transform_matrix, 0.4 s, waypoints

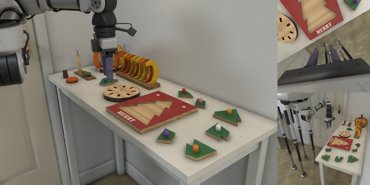R 539 59 178, -1 0 -100, -11 -99 0, 36. Base. Camera 285 -759 450, 37 85 -38, 91 -42 -4
matrix: 0.994 -0.112 -0.009 0.539 -0.112 -0.994 0.002 0.059 -0.009 -0.001 -1.000 0.178; gripper: 0.036
base: 0.000 0.000 0.000

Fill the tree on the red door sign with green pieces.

matrix: 0.992 -0.124 -0.003 0.590 -0.124 -0.992 0.001 -0.035 -0.003 0.000 -1.000 0.136
